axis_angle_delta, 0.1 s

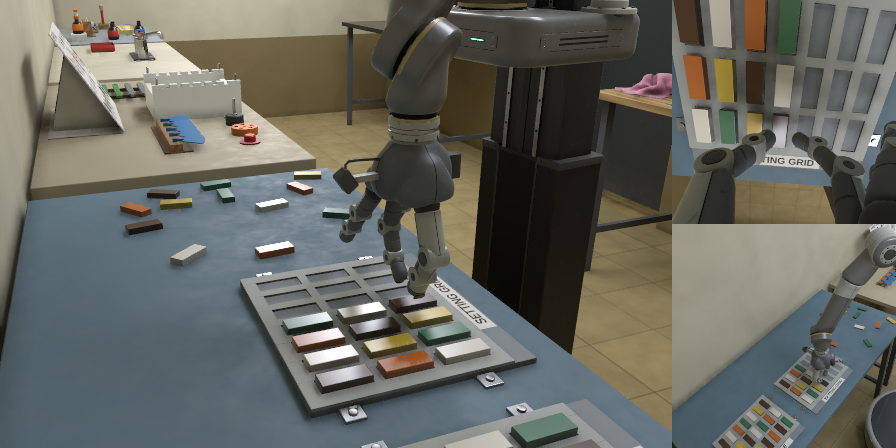R 465 347 56, 0 0 -100, -9 -100 0, 21, tips 0 -23 176, 30 125 157, 0 21 178, -30 124 157. Base. Camera 900 965 419, -44 -82 -37, -88 47 0

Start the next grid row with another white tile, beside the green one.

position: 1.5 -2.3 2.2; rotation: -0.10 0.05 0.99 4.5; gripper: 2.1; thumb: 0.0 -0.1 0.1; index: 0.0 0.0 0.0; middle: 0.0 0.1 0.0; ring: 0.0 0.0 0.0
base: 0.0 0.0 0.0
